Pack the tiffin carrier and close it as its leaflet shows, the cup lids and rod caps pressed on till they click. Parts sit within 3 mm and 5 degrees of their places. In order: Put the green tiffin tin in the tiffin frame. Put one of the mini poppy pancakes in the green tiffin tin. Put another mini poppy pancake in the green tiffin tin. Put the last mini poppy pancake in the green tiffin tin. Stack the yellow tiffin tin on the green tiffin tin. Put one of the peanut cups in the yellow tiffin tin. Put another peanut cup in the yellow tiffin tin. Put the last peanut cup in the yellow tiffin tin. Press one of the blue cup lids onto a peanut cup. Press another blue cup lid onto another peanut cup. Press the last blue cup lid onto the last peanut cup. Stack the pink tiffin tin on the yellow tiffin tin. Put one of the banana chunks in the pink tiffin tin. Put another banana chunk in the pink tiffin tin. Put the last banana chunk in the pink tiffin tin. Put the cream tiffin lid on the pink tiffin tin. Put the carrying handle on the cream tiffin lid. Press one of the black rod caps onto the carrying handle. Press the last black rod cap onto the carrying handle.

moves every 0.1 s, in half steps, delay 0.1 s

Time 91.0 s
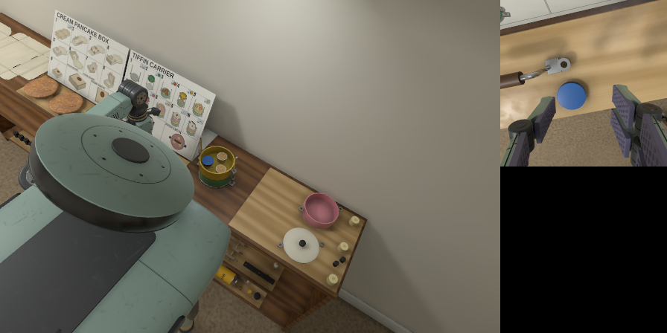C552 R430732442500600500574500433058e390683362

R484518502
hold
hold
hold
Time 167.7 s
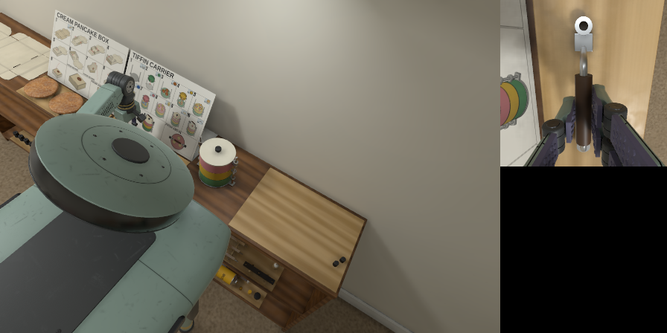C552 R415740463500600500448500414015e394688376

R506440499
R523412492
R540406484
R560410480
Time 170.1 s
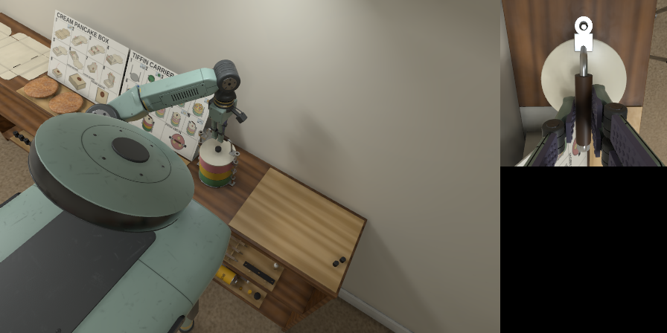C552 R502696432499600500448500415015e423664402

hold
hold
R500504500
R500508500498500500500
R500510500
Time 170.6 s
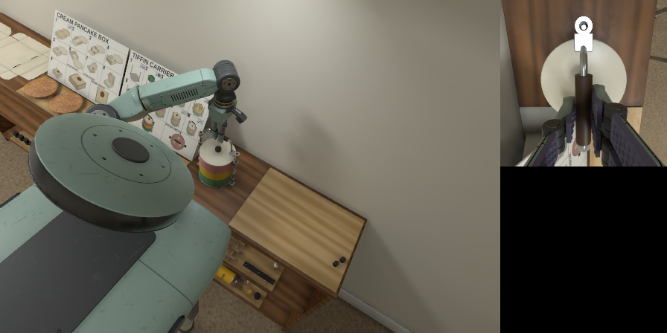C552 R502696432499600500448500415015e423664402

R500510500
R500510500
R500510500
hold
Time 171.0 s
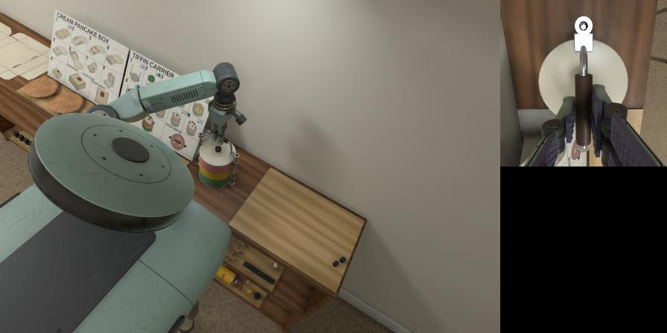C552 R502699432499600499448499415015e422665403

hold
hold
R500512500
R500522500
R500524500
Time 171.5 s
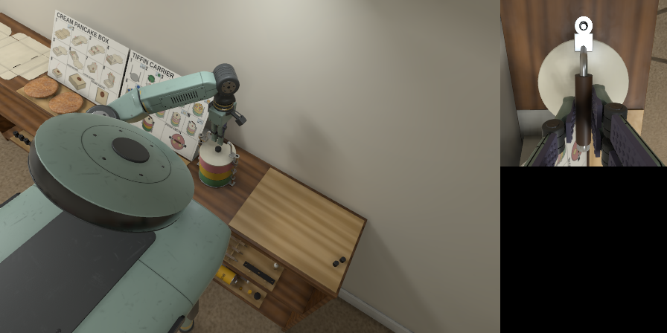C552 R502700432499600499448499415015e422666403

R500520500
hold
R498506500500500500515
hold
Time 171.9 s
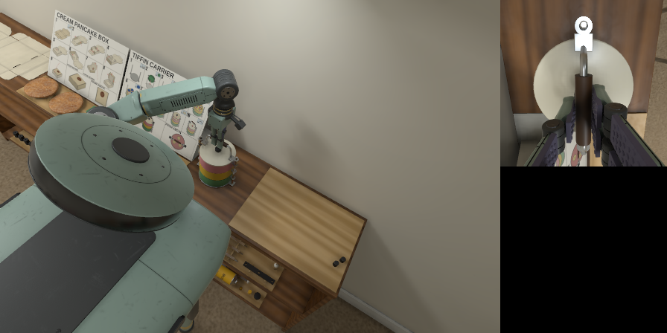C552 R502704432499600499448499415015e421668403

hold
hold
hold
hold
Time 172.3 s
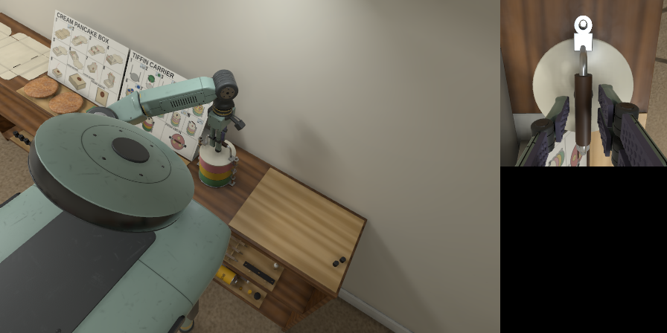C552 R502704432499600499448499415030e421668403

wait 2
R502472498
R507444495500500500504
R529434477500496500500
R555448457500494500500e544476519
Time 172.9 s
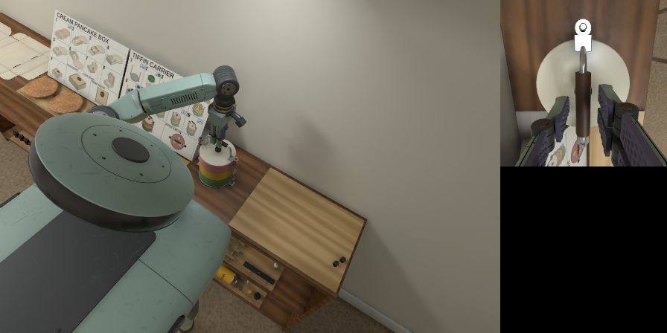C552 R503699432500600499448499415030e422666403

R574480443500492500500e551484527
R579514438500490500500e550486525
R583532434500490500500e554482524
R581536434500490500500e561502536
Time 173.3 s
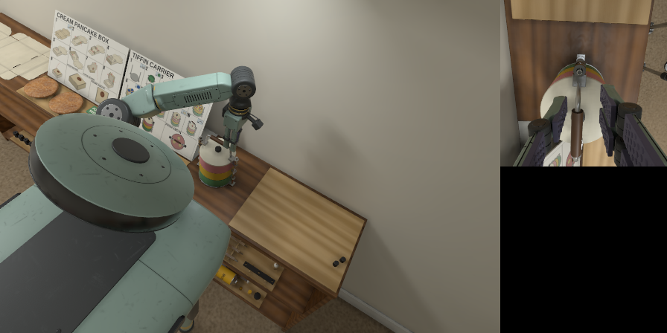C552 R516694421499600500453499412034e432661407

R583536436500490498500e568510541
R585538434500490498500e580518547
R583536434500490498500e584512539
R581536434498490500500e592520540
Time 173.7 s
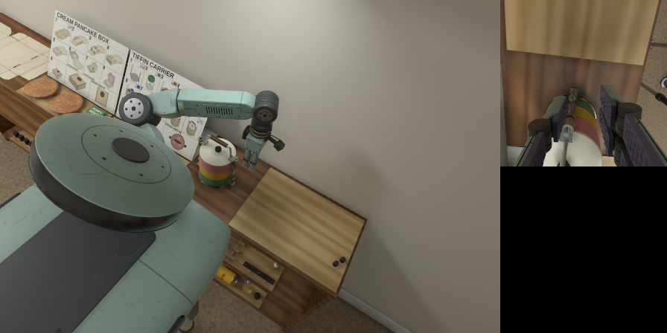C552 R534701408499600500459500409034e447661415

R583536434498490500500e597518532
R585538432500490498500e606526529
R583536434500490498500e601516517
R581534436500490498500e603520513
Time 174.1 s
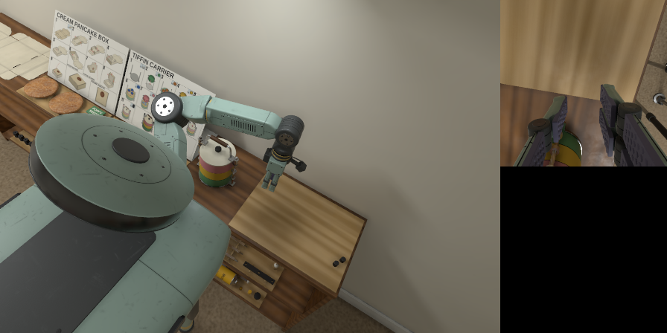C552 R551709394499600500466500406034e467665422

R583536434500490498500e610524507
R583536436500490498500e603514495
R583536434500490498500e600502482
R583534436500490498500e603518481
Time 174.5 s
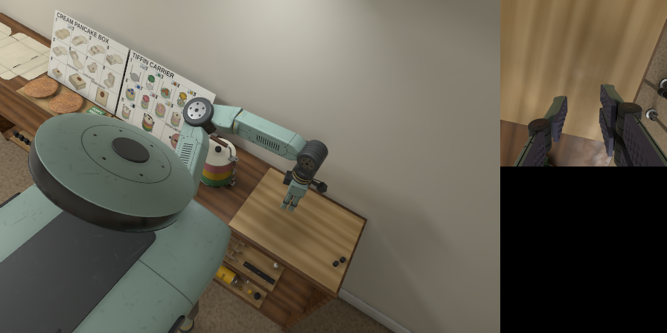C552 R568716380499600500473500404034e490668423

R583534436500490498500e605534481
R583536436498490498500e599530472
R583536434500490498500e594516462
R583536434500490498500
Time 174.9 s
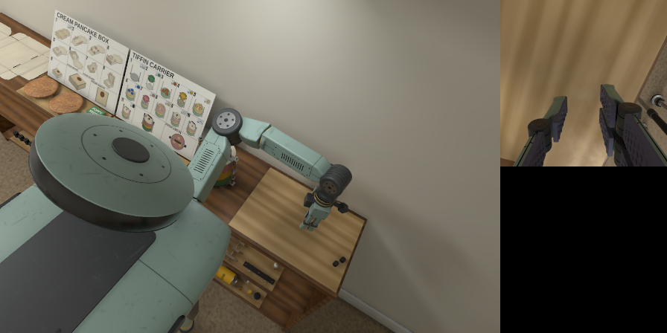C552 R585723367499600500480500402034e512672418

R583536436500492498500
R583536436500492498500
R578532442500490498500
R572528447500490496500
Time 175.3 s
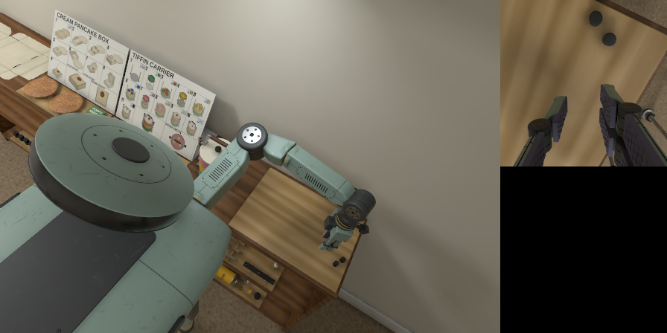C552 R602731353499600500486500401034e531675407

R555522459
R537516474500496498500
R519508488
hold
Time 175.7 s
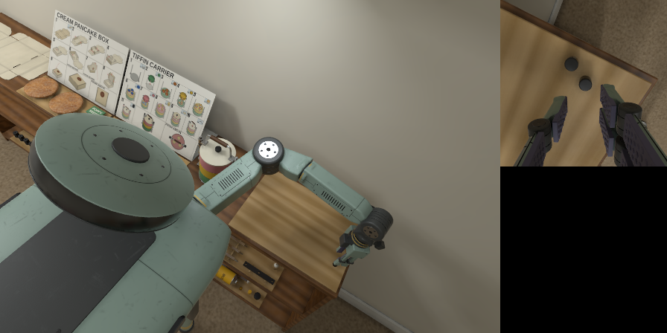C552 R614736344499600501491500400034e541678397

R502500502
hold
hold
R500500500
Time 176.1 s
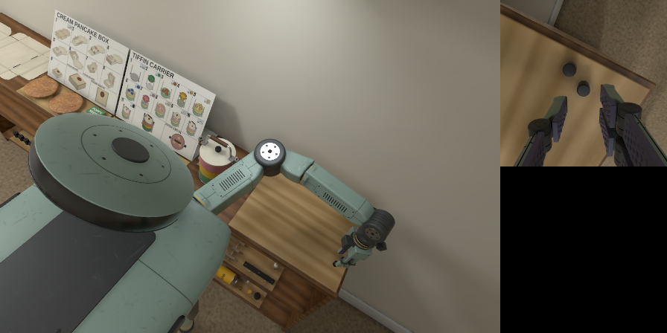C552 R615736344500600500492500400034e542678397

R500512500
R500532500
R500548502
R500554502
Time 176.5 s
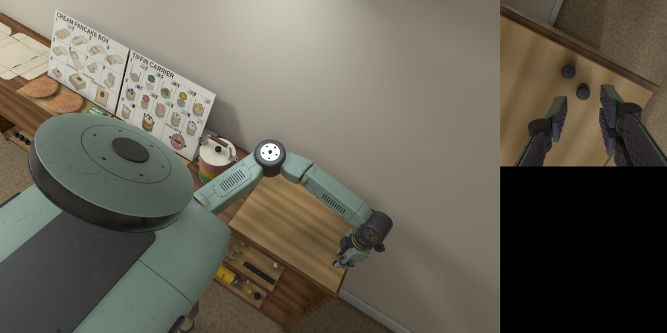C552 R615740344500600500492500400034e542679397

R500546500
R500534500
R500520500
R500510500
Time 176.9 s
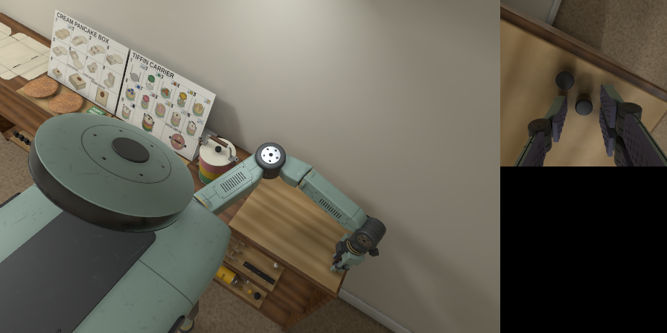C552 R615749344500600500492500400034e543684398

hold
hold
R500500500500500500475
hold
hold
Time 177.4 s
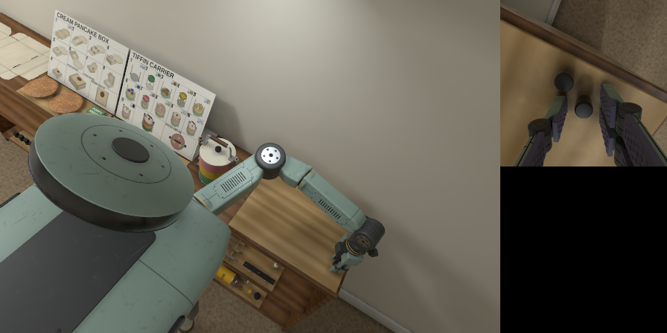C552 R615750344500600500492500400032e543684398

hold
hold
hold
hold
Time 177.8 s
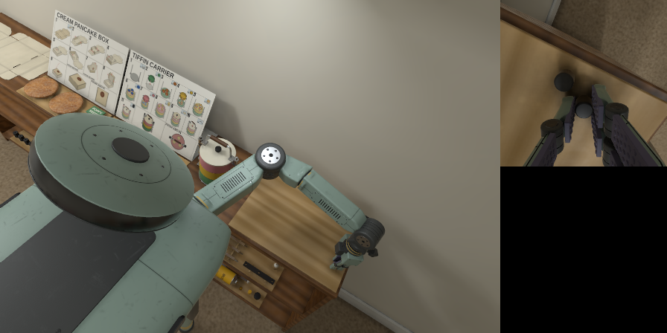C552 R615750344500600500492500400016e543684398

hold
hold
hold
R498472502
R493444505
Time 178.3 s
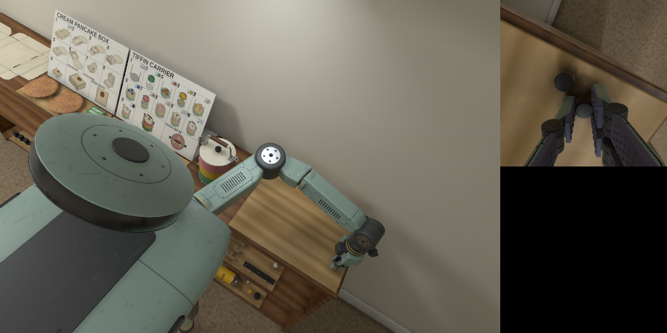C552 R615750344500600500492500400016e543684398

R478424518500502500500
R460422532500506500500
R443432548498508500500
R430448557500508502500
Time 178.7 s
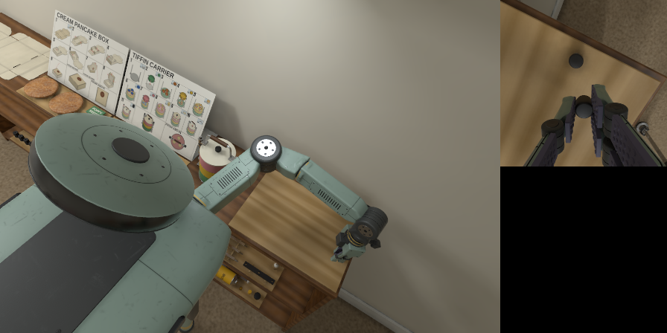C552 R611736347501600500490500401016e538677401

R425460563500510502500
R423462562500510502500
R421464566500510502500
R421466564500510502500e415496545
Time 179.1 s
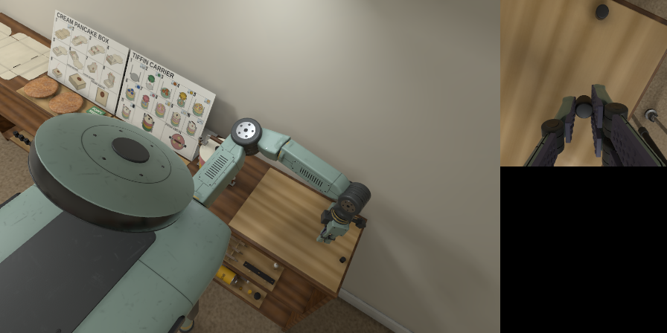C552 R596726360501600500483500401016e522672412

R421464566500510502500e413500541
R421464566500510502500
R419464566500510502500
R419466566500510502500
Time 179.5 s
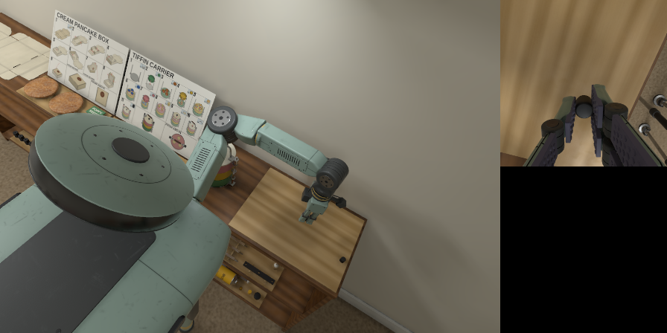C552 R579719373501600500477500403016e503671421

R421466564500510502500
R423466564500510502500
R421464564502510502500
R421464566502510502500
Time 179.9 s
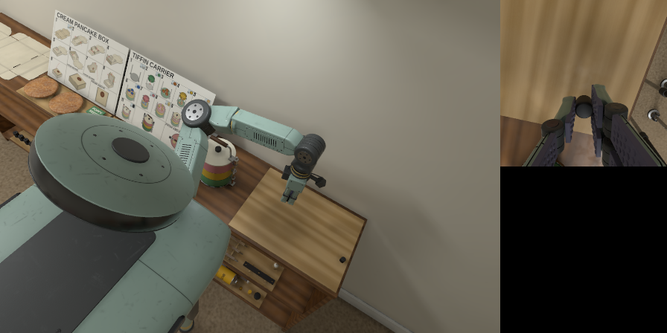C552 R563711386501600500470500405016e484672425

R419464566500512502500e402492494
R421466564500510502500e405490488
R421464564500510502500e408482478
R423464564500510502500e412482475
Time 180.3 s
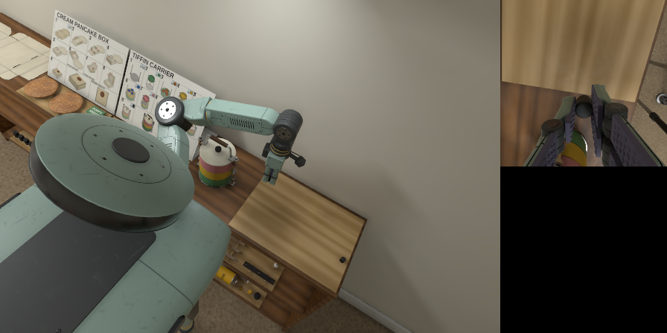C552 R546704400501600500463500407016e464672425

R421464566500510502500e418488473
R421466566500510500500e421486468
R425476563500510502500e429494470
R434486555502508502500e439492469
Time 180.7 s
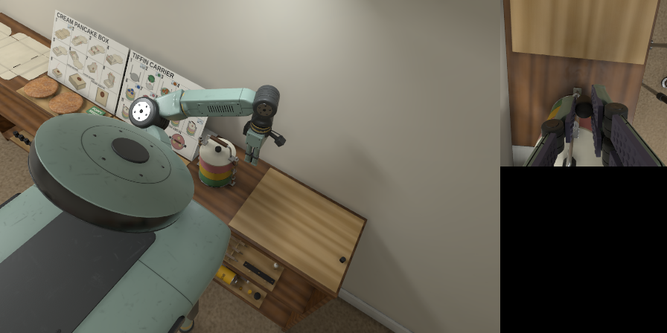C552 R530697413501600500456500410016e446669419

R454506537502506502500e453492473
R474518521e468496483
R489516509e486502495
Re494504499
